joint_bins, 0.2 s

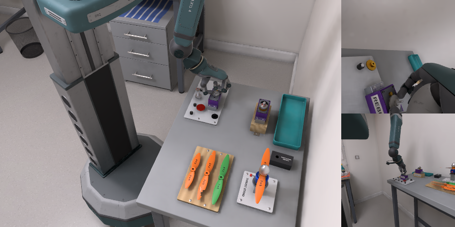R joints -32 73 121 -54 -20, 405 219 46, 18 -13 -98, 67 74 2, 10, tips 17 29 106, 18 64 108, 6 45 63. Torso joints 905. Base. Camera 869 -433 844, -49 45 -75, 72 69 -6

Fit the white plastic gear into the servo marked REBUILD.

128 129 127 128 128 0 128 128 128 128 128 128 128 128 128 128 128 128 128
